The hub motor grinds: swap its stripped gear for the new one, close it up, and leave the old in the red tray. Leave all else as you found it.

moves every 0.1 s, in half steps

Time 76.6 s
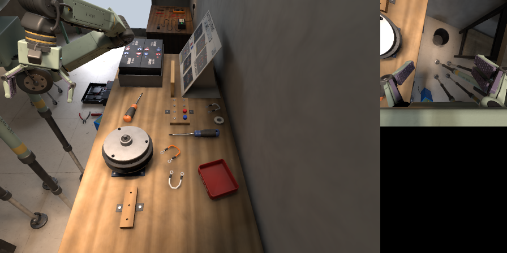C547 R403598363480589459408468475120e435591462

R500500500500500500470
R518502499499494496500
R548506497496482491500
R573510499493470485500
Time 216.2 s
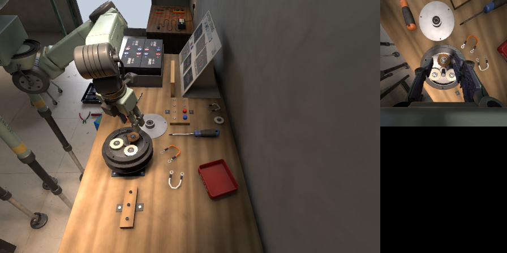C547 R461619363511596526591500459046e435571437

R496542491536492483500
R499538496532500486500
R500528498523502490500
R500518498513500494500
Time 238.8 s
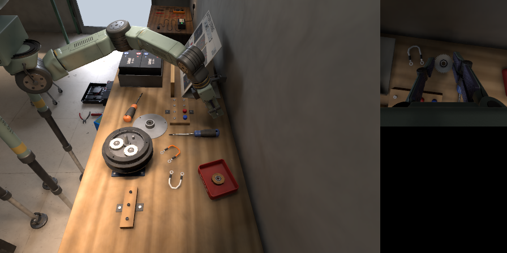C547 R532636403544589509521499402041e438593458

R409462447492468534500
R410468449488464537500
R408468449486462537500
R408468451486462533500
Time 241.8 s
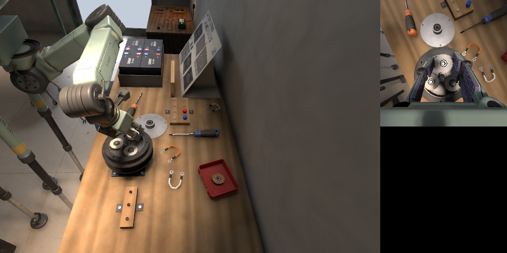C547 R460627362519587545592500460041e436570424

R498506500504500497500
R500510500506500497500
R500510500
R500510500
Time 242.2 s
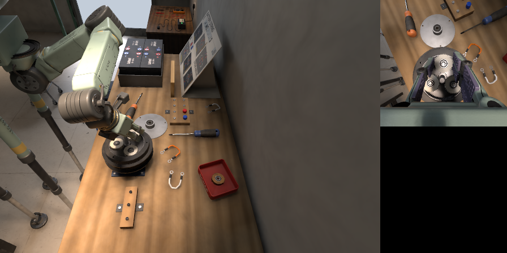C547 R460628362520586548592500460041e437570423

R500510500
R500512500
R500512500
R500512500
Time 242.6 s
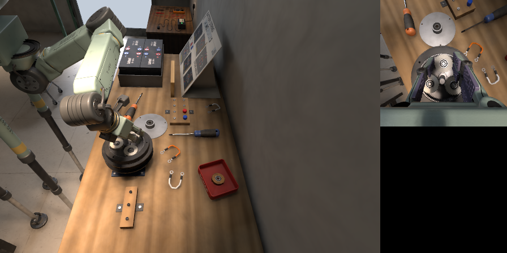C547 R460631362520586547592500460041e437571423

R500510500
R500508500
hold
hold
R500500500
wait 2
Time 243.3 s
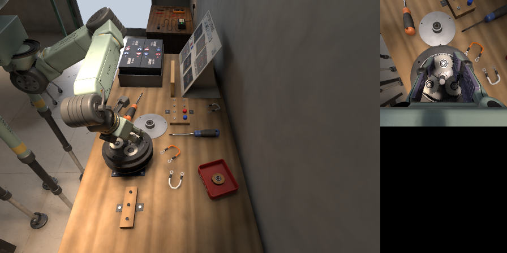C547 R460631362521586548592500460041e437572423

hold
R500500500500500500510
R500500500500500500505
hold
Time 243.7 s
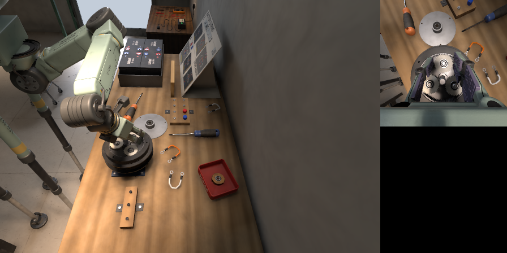C547 R460631362521586548592500460046e437572423

hold
R502496500
R500486500
R500472502492500503500
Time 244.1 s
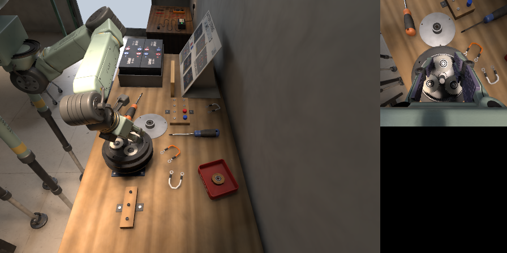C547 R460629362520586547592500460046e437571423

R504454509477500510500
R507444515464502517500
R505442519455506520500
R506450521458512518500
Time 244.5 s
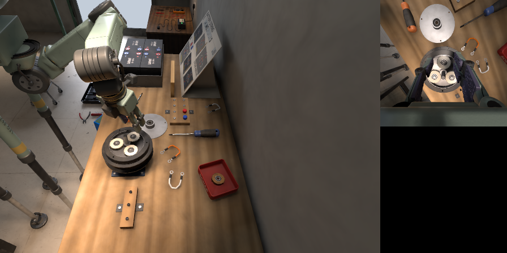C547 R461618366510597521590500457046e435570437

R508466523474516513500
R509484529487522508500
R512498543496536503500
R514508554502550500500e497532553
